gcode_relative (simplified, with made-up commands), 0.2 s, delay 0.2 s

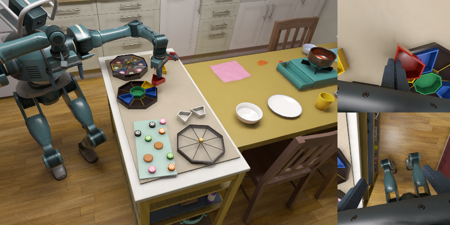R 352 21 254, 0 0 -100, 0 -100 0, 110. L 374 494 100, 0 1 -100, 40 -91 -1, 2. Base. Camera 1279 -212 937, -54 47 -70, 62 78 5

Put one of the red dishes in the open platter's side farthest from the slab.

T2 G91 G1 X-23.3 Y-30.9 Z-1.6 A0.1 B0.2 C15.3 S0.0
